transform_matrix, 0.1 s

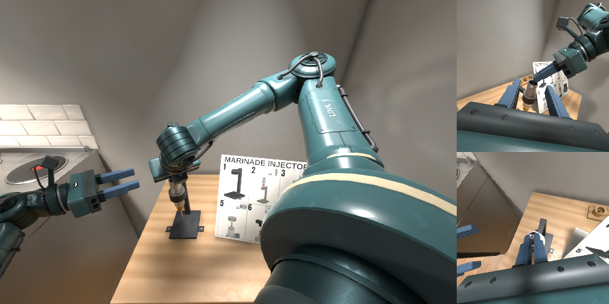R 465 -257 1034, 60 -21 -77, -32 -95 0, 7. L 507 -161 1058, -21 -97 -9, -98 22 0, 51. Base. Head -49 32. Camera 88 -68 1353, 56 -64 -52, -75 -66 0
right matrix: 0.730 -0.321 0.604 0.465 -0.245 -0.947 -0.208 -0.257 0.638 0.004 -0.770 1.034; gripper: 0.007
left matrix: -0.016 -0.977 -0.214 0.507 -0.090 0.215 -0.972 -0.161 0.996 0.004 -0.092 1.058; gripper: 0.051
base: 0.000 0.000 0.000
head: -0.855 0.552

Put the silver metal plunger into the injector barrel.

right matrix: 0.731 -0.321 0.602 0.465 -0.245 -0.947 -0.208 -0.257 0.637 0.005 -0.771 1.028; gripper: 0.000
left matrix: -0.016 -0.977 -0.215 0.507 -0.090 0.215 -0.972 -0.161 0.996 0.004 -0.092 1.058
